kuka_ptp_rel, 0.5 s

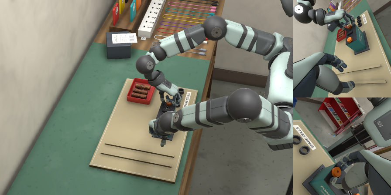R joints 116 -9 17 59 -35 -94 -128, 479 -43 963, 1 1 -100, -100 -6 -1, 28, tips 13 19 105, 20 59 105, 5 60 106, -9 33 55. L joints 154 31 5 118 -5 -19 -67, 466 193 998, 1 0 -100, -56 83 0, 34, tips 13 -16 104, 20 -63 105, 5 -63 105, -8 -34 55. Torso joints 721. Base. Camera 265 1357 2236, 16 -73 -66, -97 -23 2

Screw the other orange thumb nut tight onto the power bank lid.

R: PTP_REL {A1 0.02, A2 -0.97, A3 -0.83, A4 -0.47, A5 -0.97, A6 -0.56, A7 -0.98}
R: GRIP(18.9)
R: SET_thumb({thumb_x -0.2, thumb_y 5.2, thumb_z 0.5})
R: SET_index({index_x -1.0, index_y -4.3, index_z 0.1})
R: SET_middle({middle_x 0.0, middle_y -5.2, middle_z -0.1})
L: PTP_REL {A1 -0.06, A2 0.04, A3 -0.02, A4 -0.08, A5 -0.02, A6 -0.05, A7 -0.04}
L: GRIP(33.8)
